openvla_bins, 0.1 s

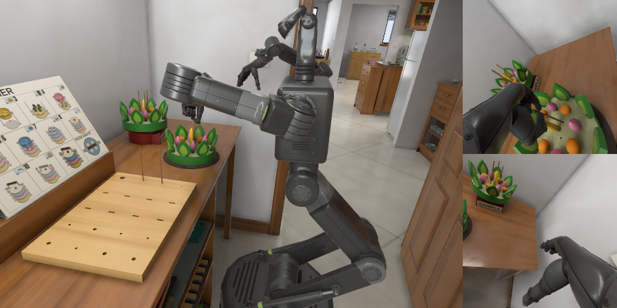R 86 -340 1443, -6 91 40, -81 -28 51, 96, tips 15 -12 123, 21 106 124, 4 106 125, -13 107 122, -28 104 102. L -158 -134 1242, -13 88 45, 50 45 -74, 0, tips 17 -35 106, 19 -55 108, 7 -45 63, -10 -43 56, -22 -42 51. Base. Camera 536, 5 -91 -40

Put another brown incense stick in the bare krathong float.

128 128 128 128 128 128 255 128 128 128 128 128 128 128 128 128 128 128 128 128 128 128 128 127 128 128 128 128 11 128 128 128 128 127 128 128 128 130 128 129 130 128 129 129 128 128 128
